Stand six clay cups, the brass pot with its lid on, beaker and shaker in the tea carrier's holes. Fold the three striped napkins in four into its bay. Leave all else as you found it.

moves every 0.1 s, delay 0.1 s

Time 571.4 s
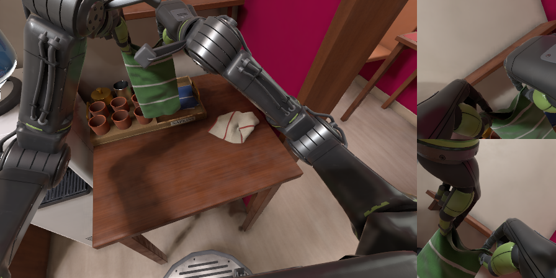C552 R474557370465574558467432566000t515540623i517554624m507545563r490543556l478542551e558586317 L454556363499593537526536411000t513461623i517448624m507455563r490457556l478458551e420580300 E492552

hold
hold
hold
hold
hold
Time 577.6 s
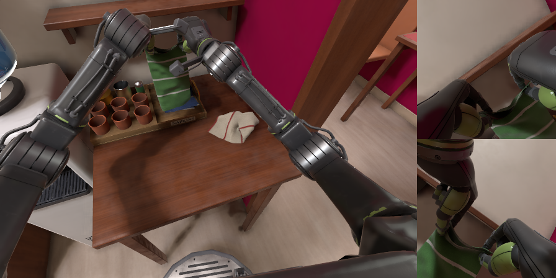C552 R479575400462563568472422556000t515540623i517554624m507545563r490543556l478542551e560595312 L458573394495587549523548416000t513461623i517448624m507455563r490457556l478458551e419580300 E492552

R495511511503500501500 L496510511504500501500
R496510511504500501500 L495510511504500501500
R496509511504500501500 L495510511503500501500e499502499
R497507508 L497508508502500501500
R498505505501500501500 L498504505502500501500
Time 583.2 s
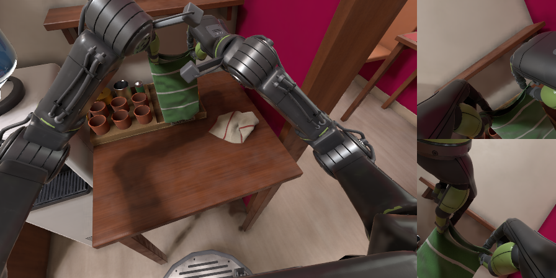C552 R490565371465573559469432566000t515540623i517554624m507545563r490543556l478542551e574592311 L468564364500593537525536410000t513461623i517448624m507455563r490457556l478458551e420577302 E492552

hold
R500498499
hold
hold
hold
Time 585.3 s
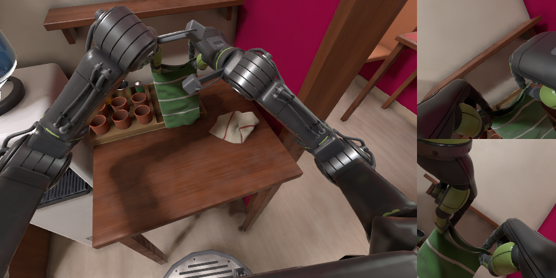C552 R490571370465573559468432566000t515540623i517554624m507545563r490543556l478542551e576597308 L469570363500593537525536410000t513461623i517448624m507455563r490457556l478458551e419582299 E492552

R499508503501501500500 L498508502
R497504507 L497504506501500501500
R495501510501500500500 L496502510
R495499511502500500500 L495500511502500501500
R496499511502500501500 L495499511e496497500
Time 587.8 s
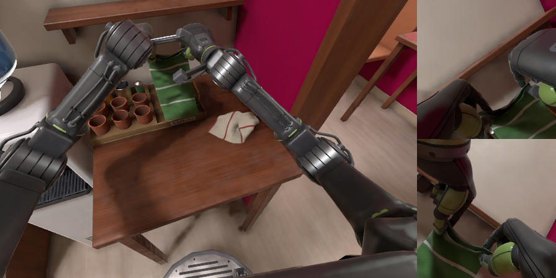C552 R482575393463564567471423558000t515540623i517554624m507545563r490543556l478542551e565597310 L460575386496588547524547415000t513461623i517448624m507455563r490457556l478458551e417582298 E492552

hold
hold
hold
hold
hold
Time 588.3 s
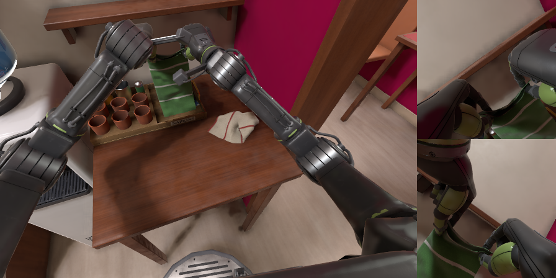C552 R482576393463564567472424558000t515540623i517554624m507545563r490543556l478542551e565597310 L460575386496588547524547415000t513461623i517448624m507455563r490457556l478458551e417582298 E492552

R500499500 L499499500
R499499503 L499499503
R498499506501500500500e498496503 L498499506501500500500
R497499507502500501500e497496503 L497499507501500501500
R497499508e495497503 L496500508501500501500
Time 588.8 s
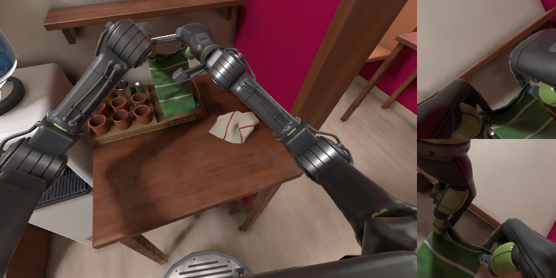C552 R481576396463563568472423557000t515540623i517554624m507545563r490543556l478542551e564596311 L460575389495588548523548415000t513461623i517448624m507455563r490457556l478458551e417581299 E492552

R496499508 L497499508502500500500
R497499509502500500500 L497499508502500500500
R497499508 L497500508502500501500
R497500508502500501500 L497501509502500501500
R497502508502500501500 L497502508
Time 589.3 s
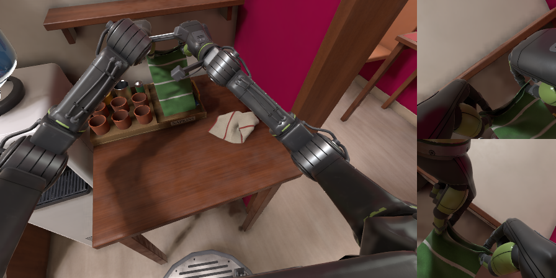C552 R479576401463562569472421555000t515540623i517554624m507545563r490543556l478542551e561595312 L458575394494586550523550416000t513461623i517448624m507455563r490457556l478458551e418581299 E492552

R497503508502500501500 L496502508502500500500
R497502507 L496502507502500501500
R498502505501500501500 L497502505
R499500504 L499501503501500500500
R499499501501500500500 L500500501
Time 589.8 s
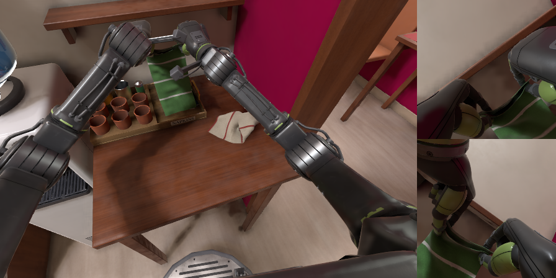C552 R478578405461559571473420553000t515540623i517554624m507545563r490543556l478542551e558595312 L456577398494585552522552418000t513461623i517448624m507455563r490457556l478458551e419581299 E492552

L500499499501500500500
hold
R501499499
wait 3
R501499499
hold
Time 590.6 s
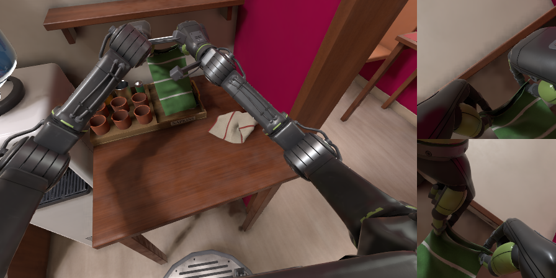C552 R478578405462559571473419553000t515540623i517554624m507545563r490543556l478542551e558595312 L456577398494585553522553418000t513461623i517448624m507455563r490457556l478458551e418582299 E492552

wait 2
R499501501 L500501502
R498504504501500500500 L499504504e500497501
R497507507502500501500 L498507507501500501500
R497510510 L496509510502499501500
R496511511502500501500 L496511511502500501500
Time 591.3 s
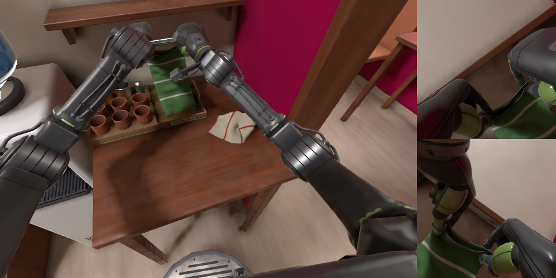C552 R477581408461558572474418552000t515540623i517554624m507545563r490543556l478542551e555596312 L455580401493584554522554419000t513461623i517448624m507455563r490457556l478458551e419582299 E492552

R496510511 L496511511502500500500
R496512511502500501500 L496512511502500500500
R497511511502500501500 L497512511503500501500
R496513510502500501500 L497512510
R497512510502500501500 L496513510502500501500
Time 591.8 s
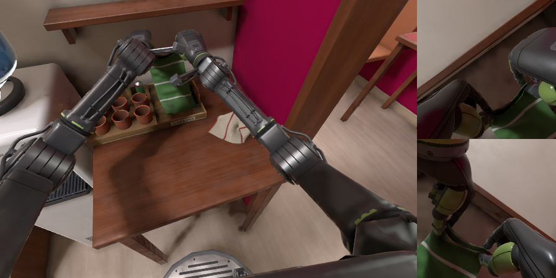C552 R475587415460555574475416549000t515540623i517554624m507545563r490543556l478542551e547597311 L453587408492582557521557421000t513461623i517448624m507455563r490457556l478458551e421583299 E492552

R497513510 L496513509
R497513509501500500500 L497514509501500500500
R498513508 L498514508
R499513506 L498514506
R500511501500501499500 L500511501499501501500
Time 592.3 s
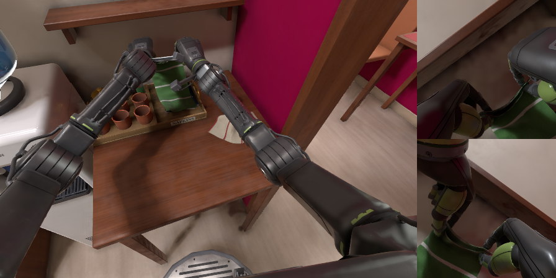C552 R473595420460553574475415547000t515540623i517554624m507545563r490543556l478542551e538596310 L452595413492581558521558421000t513461623i517448624m507455563r490457556l478458551e424585299 E492552

R502509494500502497500 L502508495498503501500
R504507488500503496500e507511494 L504505489497505501500
R506505484501503496500e513513494 L505504485496505501500
R506505483500503496500e513512493 L506505484495504500500
R505506484499503496500 L506506484495504499500
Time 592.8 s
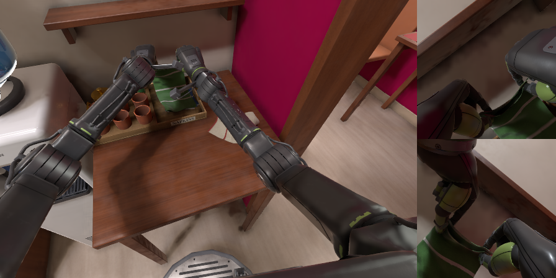C552 R474600416466555576473417548000t515540623i517554624m507545563r490543556l478542551e542602306 L453599409494584554515554417000t513461623i517448624m507455563r490457556l478458551e421587297 E492552

R505509485498503495500 L505508485495502499500
R504510485497503495500 L505509486495501499500
R505509486496504496500 L505510487495500499500e496502497
R504509486496503497500 L505509487495500498500
R504507489497502497500 L503506490496500498500
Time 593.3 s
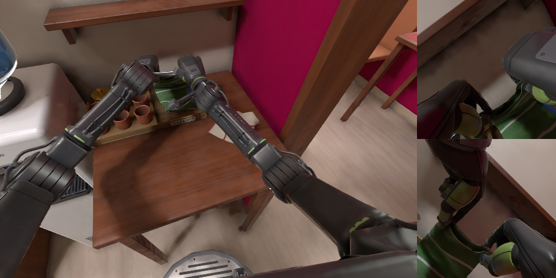C552 R477606408475562575469422554000t515540623i517554624m507545563r490543556l478542551e547607303 L456605402497589546514546412000t513461623i517448624m507455563r490457556l478458551e418589295 E492552

R503504493499502498500 L503504493
R501502496499501499500 L501502496499500500500
hold
hold
hold
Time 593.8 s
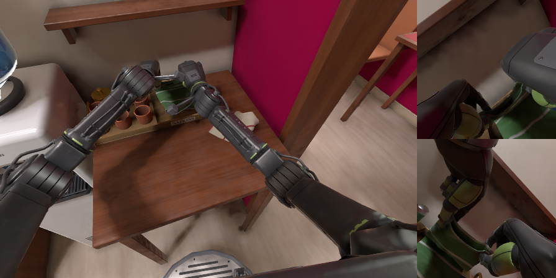C552 R478608406479564574468424557000t515540623i517554624m507545563r490543556l478542551e548608302 L457607400499590543514543411000t513461623i517448624m507455563r490457556l478458551e417590294 E492552

hold
hold
hold
R501498499
hold
R500498499
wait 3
R501501498 L502500497499500500500
R502503496499500500500 L502503496498500499500
R504506493497500499500 L503506494497500499500
R504508492496500498500 L504508492496500499500
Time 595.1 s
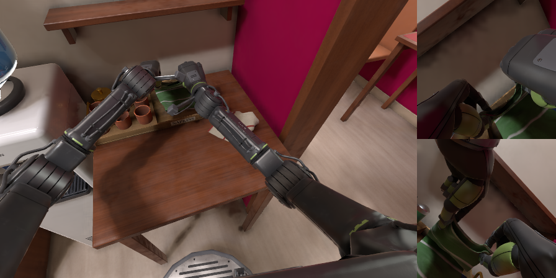C552 R478609405479565573468425558000t515540623i517554624m507545563r490543556l478542551e549608301 L457608399499591541515541410000t513461623i517448624m507455563r490457556l478458551e417590294 E492552

R505510492495500498500 L505509491496500498500
R505510492495500498500 L504509491496500498500
R504510491496500498500 L503508491495500498500
R504509491496500499500 L503508491495500499500
R503509491496500499500 L503508491496501499500
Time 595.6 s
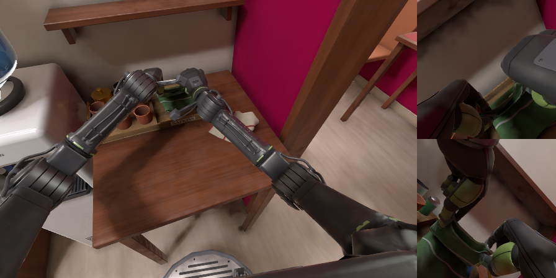C552 R480615401481572567465431564000t515540623i517554624m507545563r490543556l478542551e553609300 L459614394502594534516533407000t513461623i517448624m507455563r490457556l478458551e417592293 E492552

R503508492496500498500 L504508492497501499500
R503508492497500498500 L503507492497500499500
R503507493497500499500 L503506492497500499500
R503506494497500499500 L502505494497500499500
R502503496 L501503496498500499500
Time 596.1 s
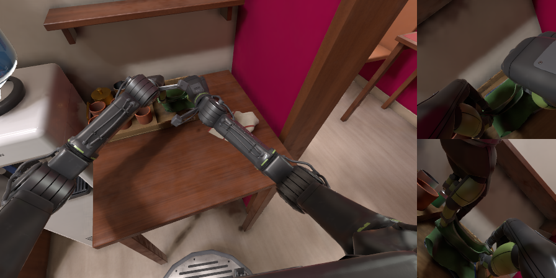C552 R482620397483576562464436568000t515540623i517554624m507545563r490543556l478542551e555610299 L461618390504596528516527405000t513461623i517448624m507455563r490457556l478458551e417594292 E492552

R501501497499500500500 L501501497
hold
R500499499 L500499499
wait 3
Rt502518493i503483493 Lt504486495i502512495
Rt503523490i504479489
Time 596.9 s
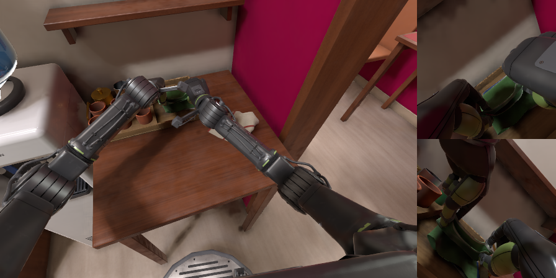C552 R482621396483577561464437569000t515540623i517554624m507545563r490543556l478542551e556611299 L461619390505596527516526405000t513461623i517448624m507455563r490457556l478458551e417594292 E492552

Rt502520492i502481491m500500501r500500501l500500501 Lt503488496i501511496m500500501r499500501
Rt499510496i499489495m500499505r500499502l500500503 Lt502494498i499504498m500501505r499501502l501502502
R501498499t501497500i500503500m500500506r500499505l501498506 L500498499t502504500i498495500m500501509r500502505l500501504
Rt500492501i499507501m500499506r500498508l501498506 Lt502506501i498491501m500500506r500502508l500502505
R501498497t500490501i498510501 L500497497500499500500t502509501i498489501m500500503r500501507
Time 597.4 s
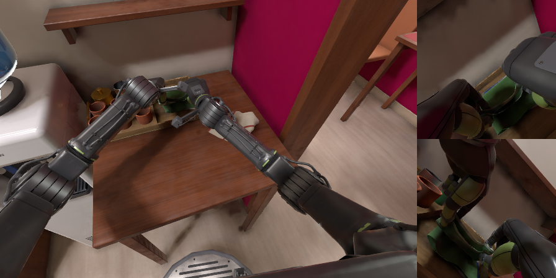C552 R482621396483577561464437569000t515539623i517555624m507544568r490542560l478540555e556611299 L461619390505596527516526405000t514462623i516445624m507456569r490459560l478460554e417594292 E492552

R502496495i499507501m500500502r500499504l500499503 L501496495i499493501m500500502l500500502
R503495493i499504500m500500502 L502495493r500500502l501500502
R503494491i500501500m500500502r500500501 L503494491m500500502
R504493490i500501500m499500502e507500499 L504493490t500501500i500499500m500500502l501500502
R504492489t500499500i500501500m499500502e508500499 L504492489
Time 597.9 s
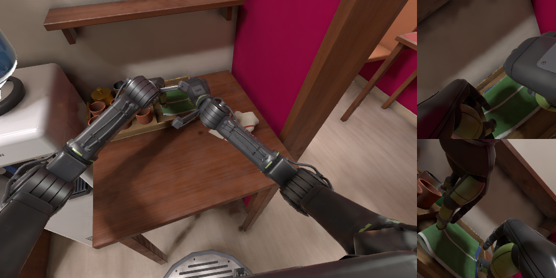C552 R483619393483577561464437569009t515530624i515563625m507544572r490540566l478539559e558611298 L462617387505596527517526405009t515470624i515437626m507456573r490460566l479461558e416595291 E492552

R504489488e508501499 L505489488
R505486486e508501499 L505485487l500500501e495496501
R505483484e509500499 L506481486
R505481484e508499499 L506480484
R506480483e508499500 L506480483
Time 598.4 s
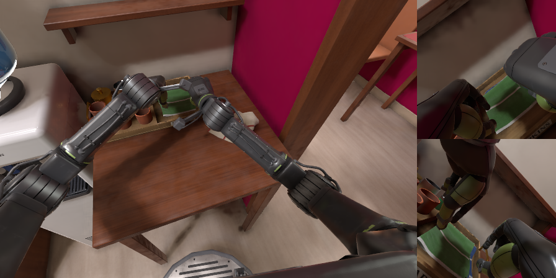C552 R486612386483577561464437569010t515529624i515564625m506544574r490540566l478539559e563612297 L464610380505596527517526405009t515470624i515436625m507456574r490460566l479461559e414593291 E492552

R506479482e508498500 L506479483
R507479480 L507478481
R508477478 L509476478
R508477477 L509476476
R509477476 L509476476
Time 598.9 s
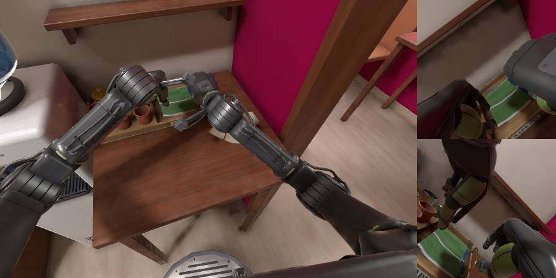C552 R490601376483577562464437569010t515529624i515564625m506544574r490540566l478539559e568612296 L468599370505596527517526405009t515470624i515436625m507456574r490460566l479461560e413592292 E492552

R507480479 L508480480
R505484484 L506485485
R503490491 L504490491
hold
L500499498
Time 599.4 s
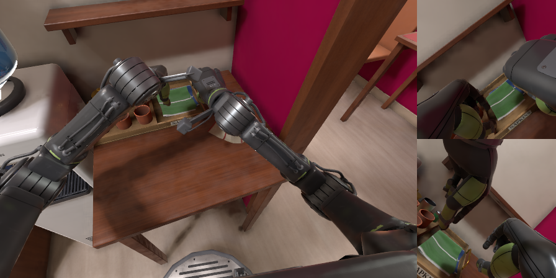C552 R492593368483577561464437569010t515529624i515564625m506544574r490540566l478539559e570611296 L471591362505596527517526405009t515470624i515436625m507456574r490460566l479461560e414590293 E492552

R500499499
hold
hold
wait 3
R504500497 L502499498500502500500t500501500
R510499495501500501500 L503500496502504500500
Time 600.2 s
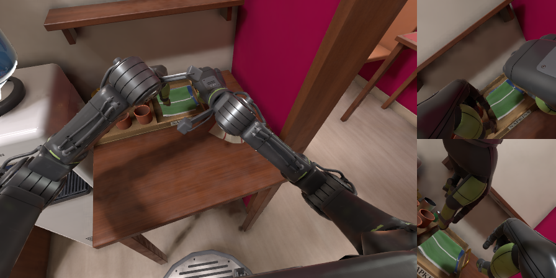C552 R493594368483577561464437569010t515529624i515564625m506544574r490540566l478539559e571611296 L471591362505596527516526405010t515470624i515436625m507456574r490460566l479461560e414590293 E492552

R519499493502499502500 L506501493504506499500
R527499492502499502500 L509502491505509499500i500499500
R534500491502499503500e538497483 L512502489506511499500
R538500489502498503500 L512503488507512499500t500501500
R539500488502498503500 L513504488507513498500
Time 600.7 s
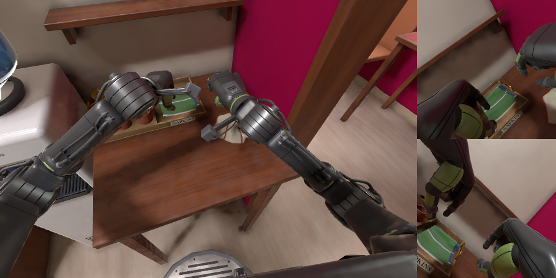C552 R508594364478574564465433566010t515529624i515564625m506544574r490540566l478539559e587611287 L476593357512593534500535406011t515471624i515435625m507456574r490460566l479461560e410594288 E492552

R538499488502498503500 L514505488507514498500i500499500
R535501487502498503500 L515507490508514498500e489507486
R532503487502498503500 L517509493508514498500
R529505486502498503500 L519511495508514498500
R527506486502499503500 L521513497508514498500t500501500i499499500
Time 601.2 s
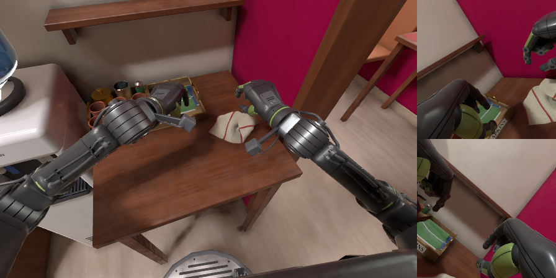C552 R526595357472570565467429562010t515529624i515564625m506544574r490540566l478539559e608604271 L486597354524587542478548415012t515472624i515434625m507456574r490460566l479461560e405599281 E492552

R526507486502499503500 L522513498508514498500
R525507486502499502500 L522514498508514498500i500499500
R524507486502499502500 L522513498508514498500
R524507486502498502500 L522514498508514497500t500501500i500499500
R522506486502498502500 L521513499507513497500
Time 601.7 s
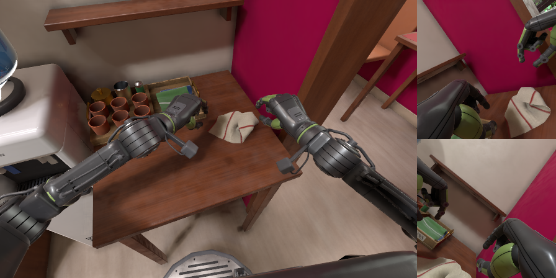C552 R540599350466566567469425558010t515529624i515564625m506544574r490540566l478539559e618598252 L499605353539580546459560431013t515473624i515433625m507456574r490460566l479461560e405603278 E492552

R520506488501499502500 L520513500506511498500
R515505490 L519512503506509499500
R510503492501500501500 L518512505505508499500
R506502495 L517511506503506499500
R504502496 L516511507502504499500
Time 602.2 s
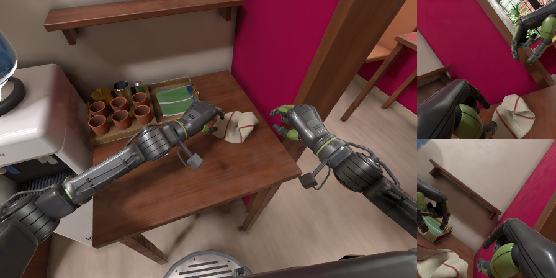C552 R547602346464564568470423557010t515529624i515564625m506544574r490540566l478539559e619596241 L510612356548575546450567445014t515474624i515433625m507456574r490460566l479461560e410604280 E492552

R502501496 L516511507502504499500
R502501495 L516511507502504499500
R503501496 L516511507502504499500
R503502496 L515511508503503499500
R502501496 L513510507502503500500
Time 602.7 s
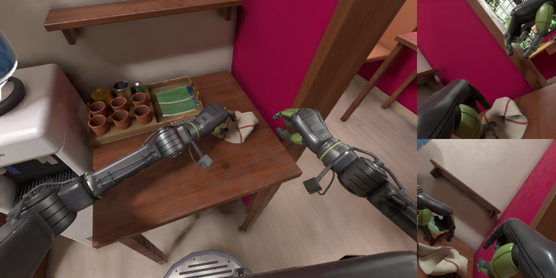C552 R549603344464564568470423557010t515529624i515564625m506544574r490540566l478539559e619595238 L519618360552572545447569451014t515474624i515433625m507456574r490460566l479461560e417604284 E492552

R502500496 L511508505502503500500
R501500497 L508504504
R500500498 L505503502501501499500
hold
L500500499
